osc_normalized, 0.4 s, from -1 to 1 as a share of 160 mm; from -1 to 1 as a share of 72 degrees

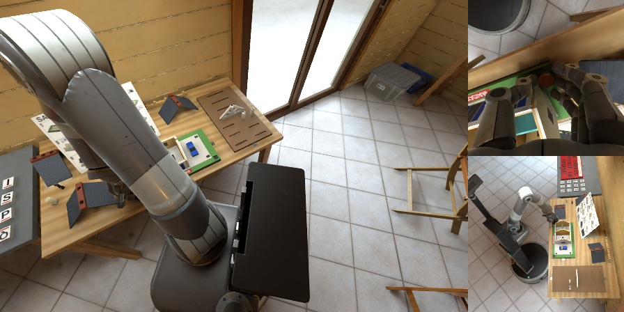R 432 -161 37, 12 -10 -99, 95 29 9, 32, tips 0 -27 176, 30 20 177, 0 28 178, -30 20 177. Base. Head -80 57. Camera -48 87 811, 9 -54 -83, -99 -17 0

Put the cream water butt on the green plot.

[-0.003, -0.001, 0.144, 0.006, 0.000, 0.000, 0.43, 0.000, -0.034, 0.000, 0.000, 0.055, 0.006, 0.000, 0.020, 0.000, 0.000, 0.055, 0.007, 0.000, 0.000, 0.000, 0.000, 0.000]
